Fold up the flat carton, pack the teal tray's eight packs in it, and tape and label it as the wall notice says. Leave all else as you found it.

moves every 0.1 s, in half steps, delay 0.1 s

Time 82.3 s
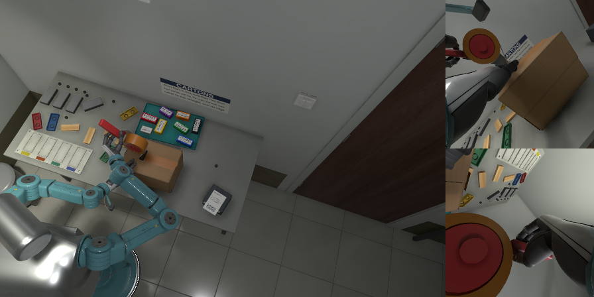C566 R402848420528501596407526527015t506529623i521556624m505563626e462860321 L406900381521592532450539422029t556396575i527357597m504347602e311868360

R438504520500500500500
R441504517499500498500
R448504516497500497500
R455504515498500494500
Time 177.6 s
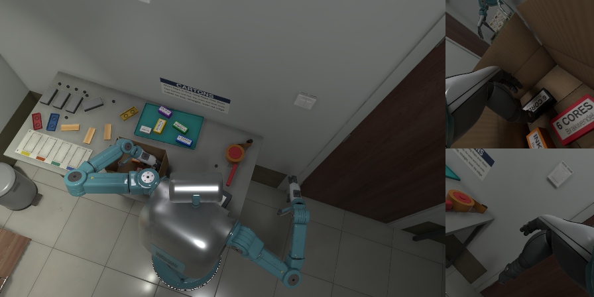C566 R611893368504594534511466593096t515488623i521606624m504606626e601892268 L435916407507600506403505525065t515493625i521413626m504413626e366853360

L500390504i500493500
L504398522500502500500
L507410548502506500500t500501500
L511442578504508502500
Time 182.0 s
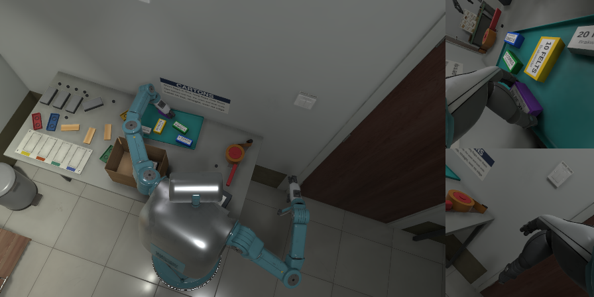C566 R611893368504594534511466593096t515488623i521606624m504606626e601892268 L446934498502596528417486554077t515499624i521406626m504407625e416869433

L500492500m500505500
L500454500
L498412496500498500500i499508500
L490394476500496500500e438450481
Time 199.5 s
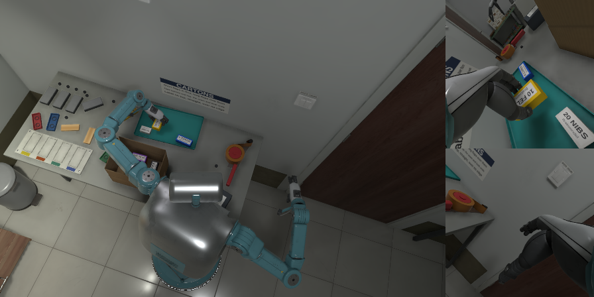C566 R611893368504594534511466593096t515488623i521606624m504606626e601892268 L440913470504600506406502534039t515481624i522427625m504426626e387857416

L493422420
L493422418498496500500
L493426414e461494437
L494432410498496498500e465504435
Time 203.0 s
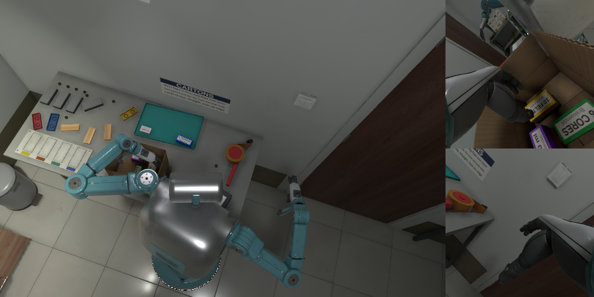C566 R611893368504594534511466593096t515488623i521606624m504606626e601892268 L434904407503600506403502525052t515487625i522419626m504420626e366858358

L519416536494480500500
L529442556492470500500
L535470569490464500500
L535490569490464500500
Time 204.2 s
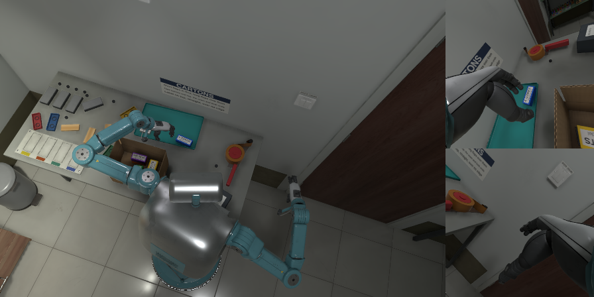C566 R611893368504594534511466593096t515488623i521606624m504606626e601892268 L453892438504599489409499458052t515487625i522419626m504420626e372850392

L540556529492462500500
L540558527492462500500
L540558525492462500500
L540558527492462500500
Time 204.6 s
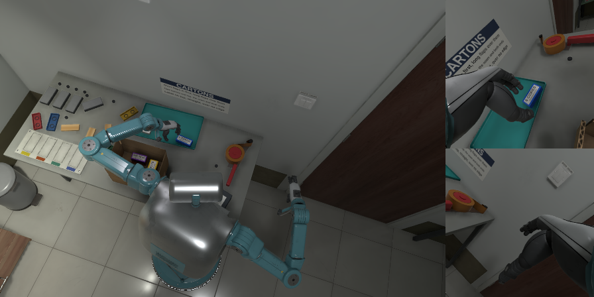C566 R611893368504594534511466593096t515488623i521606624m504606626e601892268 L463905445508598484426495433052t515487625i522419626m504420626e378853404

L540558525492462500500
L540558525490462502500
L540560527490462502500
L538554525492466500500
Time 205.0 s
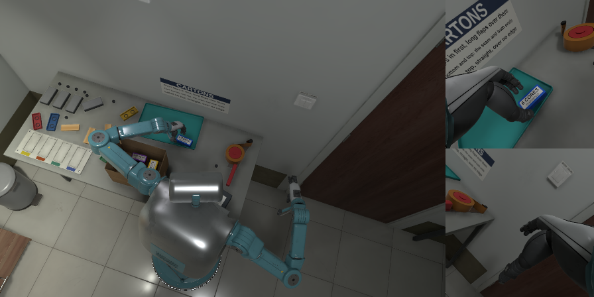C566 R611893368504594534511466593096t515488623i521606624m504606626e601892268 L471915449512597480445490417052t515487625i522419626m504420626e384857412

L524534514496478500500
L508512504e510500510
hold
hold
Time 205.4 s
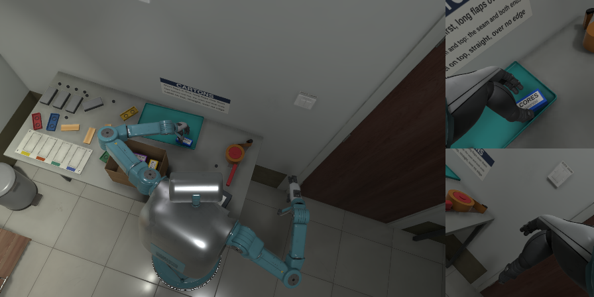C566 R611893368504594534511466593096t515488623i521606624m504606626e601892268 L476923453515596478459486410052t515487625i522419626m504420626e390861419

hold
L500528500
L500554500
L500556500
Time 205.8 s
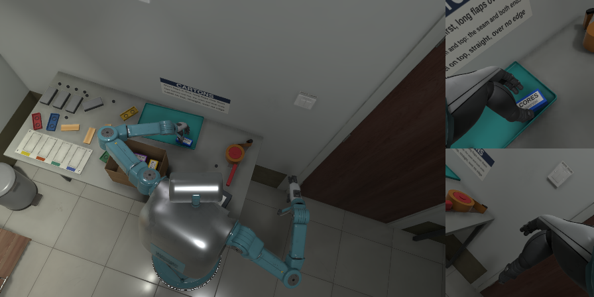C566 R611893368504594534511466593096t515488623i521606624m504606626e601892268 L476925453515597478459486410052t515487625i522419626m504420626e390861419

L500542500
L500524500
hold
Lm500499500
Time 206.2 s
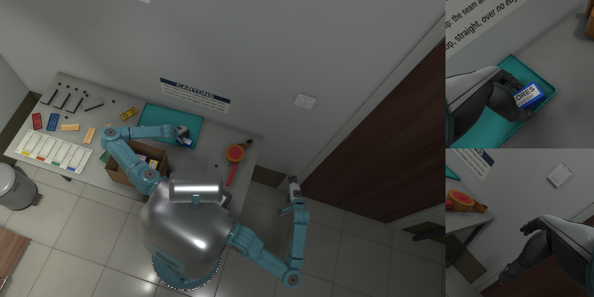C566 R611893368504594534511466593096t515488623i521606624m504606626e601892268 L476934453515597478459486410052t515487625i522419626m504420626e391864420

Lt500497500i500503500m500503500
Lt500495500i500505500m500505500
Lt500495500i500505500
Lt500501500i500506500m500505500
Lt500501500i500506500m500505500
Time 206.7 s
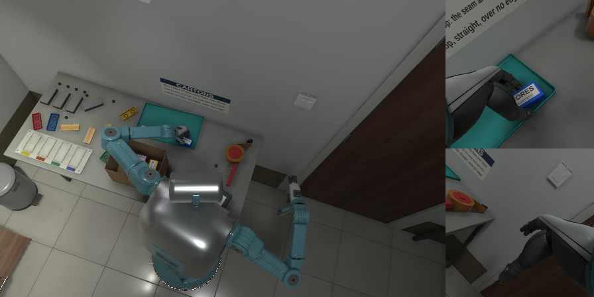C566 R611893368504594534511466593096t515488623i521606624m504606626e601892268 L476934453515597478459486410045t515484625i521423626m504424626e391864420

Lt500502500i500506500m500505500
Li500506500m500506500
Li500506500m500506500
Li500506500m500506500
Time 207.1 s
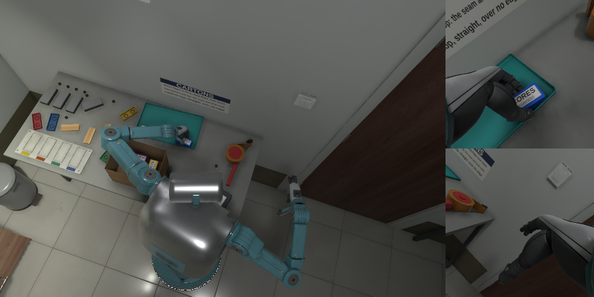C566 R611893368504594534511466593096t515488623i521606624m504606626e601892268 L476934453515597478459486410040t515485625i521430626m504430626e391864420

Lt500497500i500502500m500501500
Lt500491499i499503499m500500499
Lt500486498i499505498m500501498
L498492500t501485498i499507498m500503499
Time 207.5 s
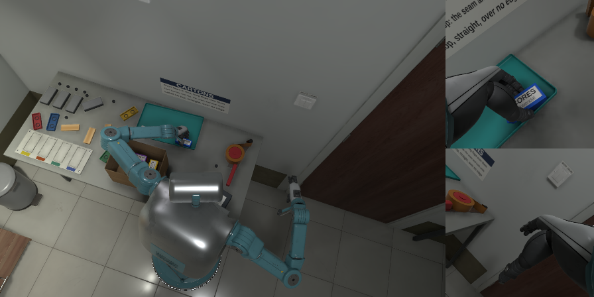C566 R611893368504594534511466593096t515488623i521606624m504606626e601892268 L476934453515597478459486410038t515485625i521433626m504432626e391864420

L498456500i500508498m500504499
L496414500500502500500t500487498i500510498m500505499
L484396494500510500500
L470400487500520500500
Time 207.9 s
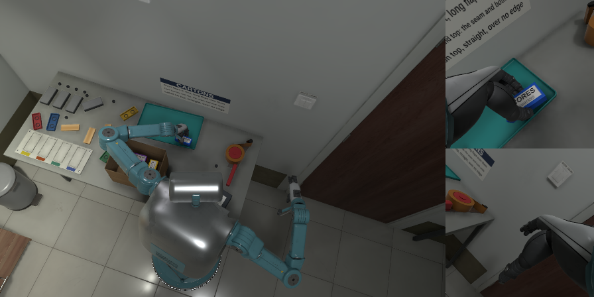C566 R611893368504594534511466593096t515488623i521606624m504606626e601892268 L476925453515597478459486410036t515483624i521433626m504433625e390862418

L454412483500528498500
L444426479500534498500
L438434477500536500500
L438436475500538500500
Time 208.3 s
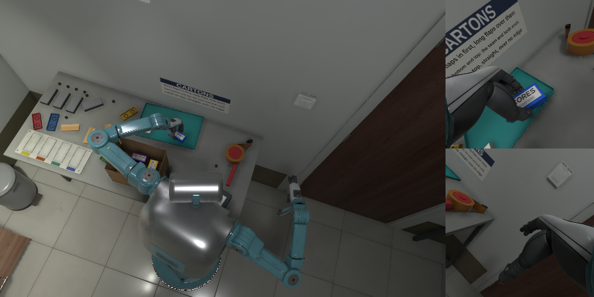C566 R611893368504594534511466593096t515488623i521606624m504606626e601892268 L467906449511597476443487419035t515484624i521433626m504433625e381855409

L438438475498538500500
L438440475498538500500e475496458
L438442473500538500500
L439448469500538500500
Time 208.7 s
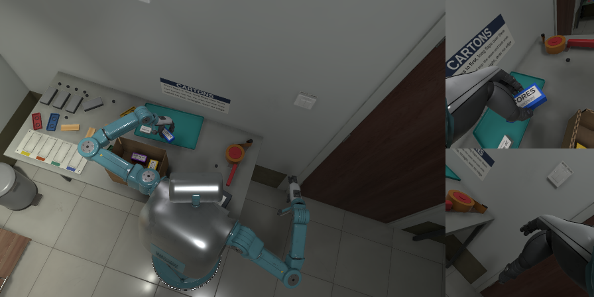C566 R611893368504594534511466593096t515488623i521606624m504606626e601892268 L453893443505597474423487438035t515484624i521433626m504433625e374852399

L441458461498538500500
L443466451498538500500
L445476443500538500500
L447486435500538502500
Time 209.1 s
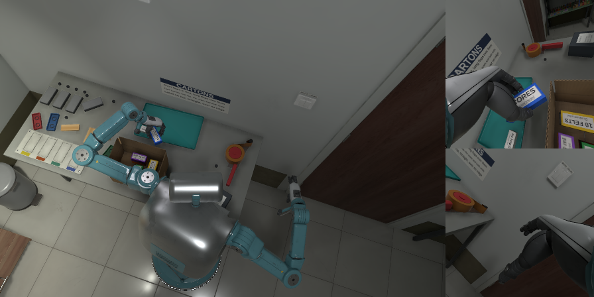C566 R611893368504594534511466593096t515488623i521606624m504606626e601892268 L439883433498597475407488465035t515484624i521433626m504433625e370851387

L447494429498538502500e485512450
L449500425498538500500
L449502425498538500500
L449504423500538502500
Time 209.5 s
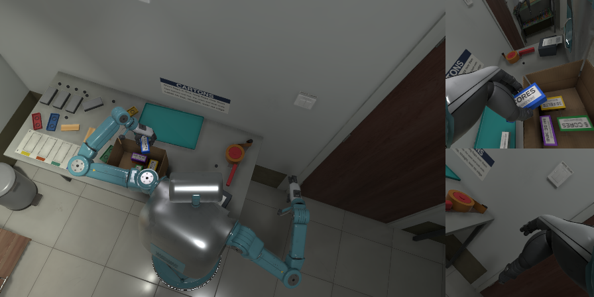C566 R611893368504594534511466593096t515488623i521606624m504606626e601892268 L429881420492597477401489488035t515484624i521433626m504433625e367853378

L449508423500538502500
L451520425498536502500
L461550441498528502500e501520442
L473582460498520504500e501524446
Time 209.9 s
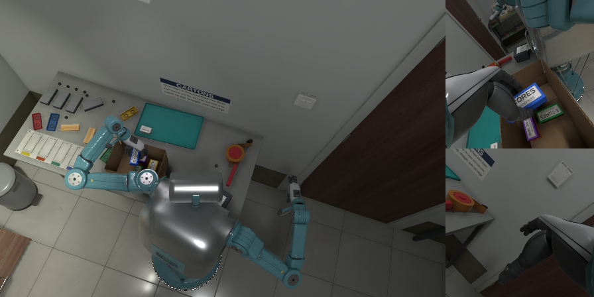C566 R611893368504594534511466593096t515488623i521606624m504606626e601892268 L419883404486597480402489516035t515484624i521433626m504433625e366855364

L486600480e503520464
L496606494e502512482
L500606500500500502500e500508492
L500600500502500502500e502512500
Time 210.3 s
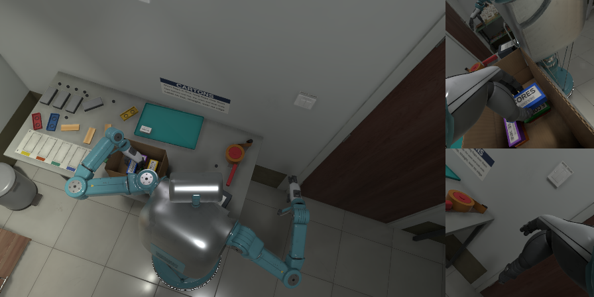C566 R611893368504594534511466593096t515488623i521606624m504606626e601892268 L415903399483597481404488524035t515484624i521433626m504433625e366859356

L500576500502500502500
L500548500t501490499i500507498m500504499
L500524500t500497500i500502500m500501500
Lt500501500i500499500m500499500
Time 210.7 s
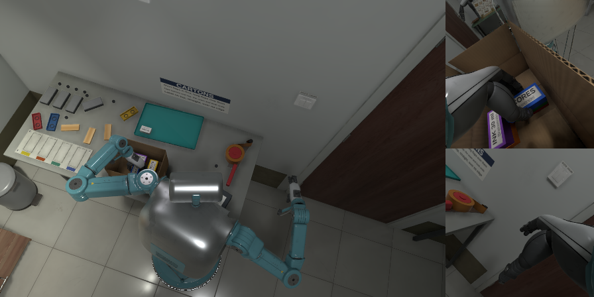C566 R611893368504594534511466593096t515488623i521606624m504606626e601892268 L415920398481596481404486525036t515484624i521433626m504433625e367861357

Lt500501500i500498500m500498500
Lt500501500i500498500m500498500
Lt500502500i500497500m500497500
Lt500505500i500493500m500493500
Lt500504500i500491500m500492500
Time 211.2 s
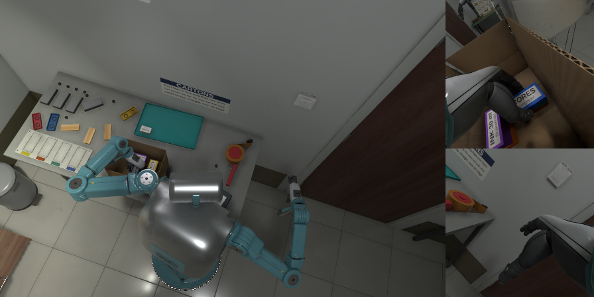C566 R611893368504594534511466593096t515488623i521606624m504606626e601892268 L415921399481596481404486524041t515487624i521431626m504430626e367861357

Lt500501500
Lt500497500
Lt500495500
Lt500495500
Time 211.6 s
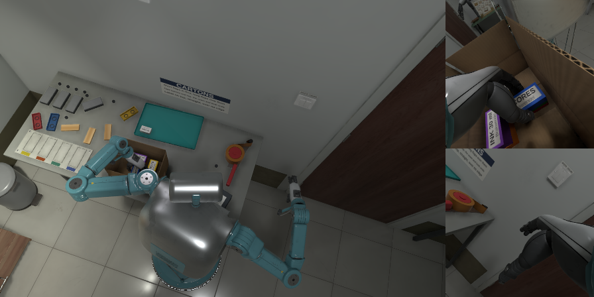C566 R611893368504594534511466593096t515488623i521606624m504606626e601892268 L415921399481596481404486524051t515488624i521422626m504423626e367861357

hold
hold
hold
L500454500m501499500
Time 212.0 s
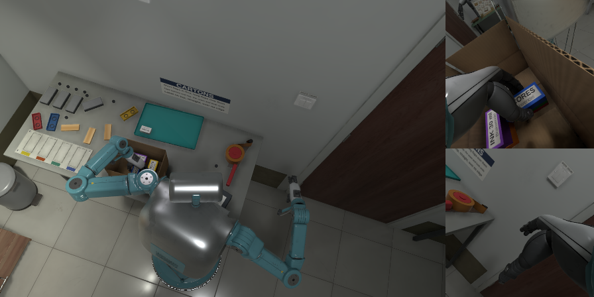C566 R611893368504594534511466593096t515488623i521606624m504606626e601892268 L415921399481596481404486524048t515485625i521422626m504423626e367861357

L500406500e500490494
L500388500500500498500e500494498
L500390504500498498500e498494506
L500396522500490498500e498488526
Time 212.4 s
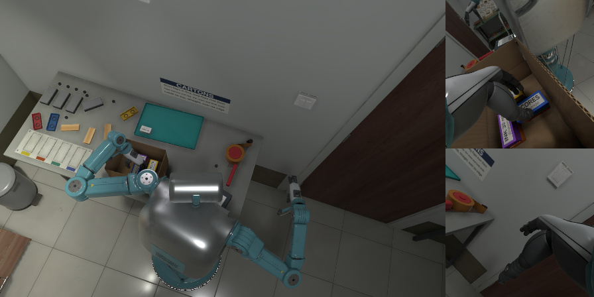C566 R611893368504594534511466593096t515488623i521606624m504606626e601892268 L415905399482597482404487524047t515484624i521422626m504422626e367859356

L501408540502482498500e497486540
L503438560506472498500
L505470574508466500500
L505490582508462500500
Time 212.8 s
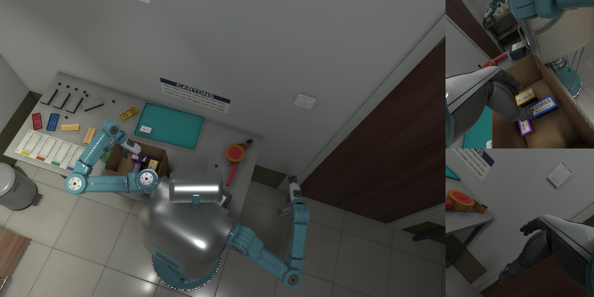C566 R611893368504594534511466593096t515488623i521606624m504606626e601892268 L415887406486597482401488512047t515484624i521422626m505422626e366857362

L507496582508462500500
L505498582510462500500
L505500582510462500500
L505504580510462500500e503500532
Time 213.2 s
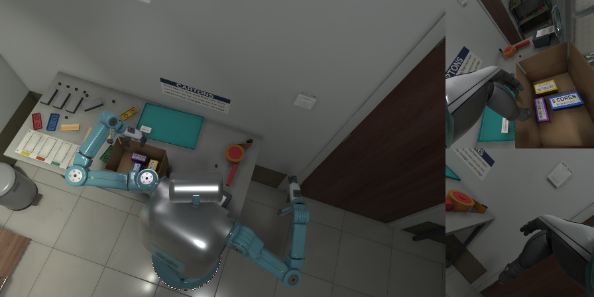C566 R611893368504594534511466593096t515488623i521606624m504606626e601892268 L417885424490598484402487484047t515484624i521422626m505422626e366854370

L505508576510462502500
L505516570510462502500
L505526566510462500500
L503536560510462500500
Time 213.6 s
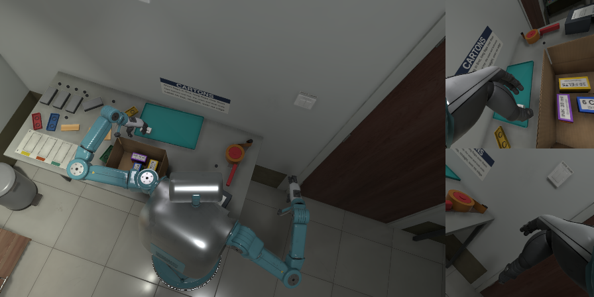C566 R611893368504594534511466593096t515488623i521606624m504606626e601892268 L418887440493599488411488457047t515484624i521422626m505422626e367853377

L503546554512462500500
L503556548512462502500
L503564544510462502500
L503568542510462500500e502502510
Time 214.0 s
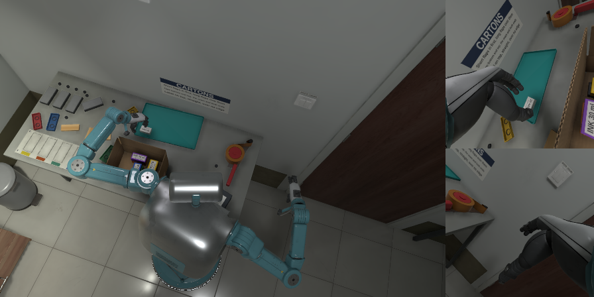C566 R611893368504594534511466593096t515488623i521606624m504606626e601892268 L419896452495600493426492433047t515484624i521422626m505422626e367852379

L503572540510462500500e504504516
L503572540510462500500e506502524
L503572540510462502500e509504534
L503570540510462502500e511506540
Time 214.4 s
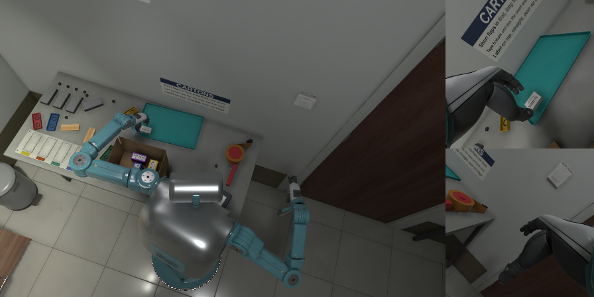C566 R611893368504594534511466593096t515488623i521606624m504606626e601892268 L419911461496600498448496415047t515484624i521422626m505422626e368852383

L503566536510464500500e511512538
L504542522508478500500
L502516508504492500500
hold
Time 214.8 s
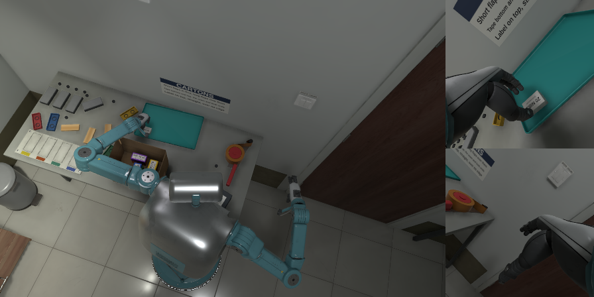C566 R611893368504594534511466593096t515488623i521606624m504606626e601892268 L420924469495600503469501405047t515484624i521422626m505422626e371854390

hold
L500528500
L502552500
L502556500
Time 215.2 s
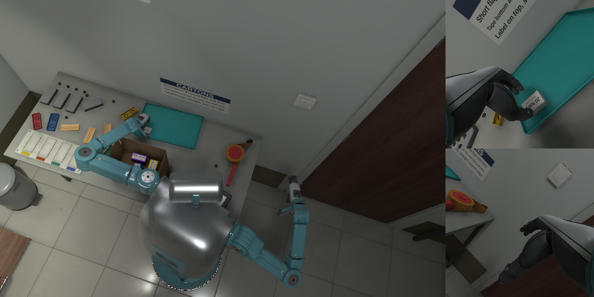C566 R611893368504594534511466593096t515488623i521606624m504606626e601892268 L420926469495600504470502405047t515484624i521422626m505422626e371854391

L500542500
L500524500
hold
hold
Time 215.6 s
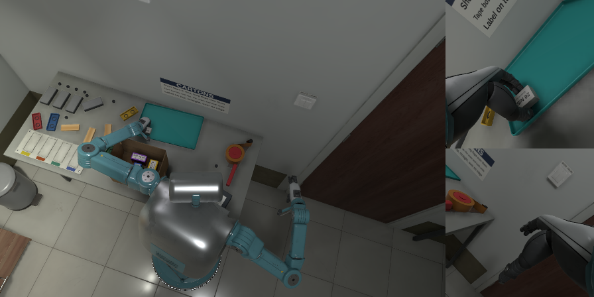C566 R611893368504594534511466593096t515488623i521606624m504606626e601892268 L420935469495600504470502405047t515484624i521422626m505422626e372855394

Lt500497500i500505500m500503500
Lt500495500i500507500m500506500
Lt500495500i500507500
Lt500495500i500508500m500506500
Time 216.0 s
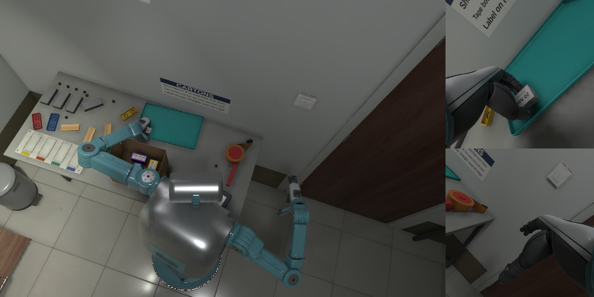C566 R611893368504594534511466593096t515488623i521606624m504606626e601892268 L420935469495600504470502405040t515481625i521427626m505426626e372855394

Lt500496500i500508500m500506500
Lt500496500i500508499m500506500
Lt500501500i500502499m500506500
Lt500498500i500505499m500501500
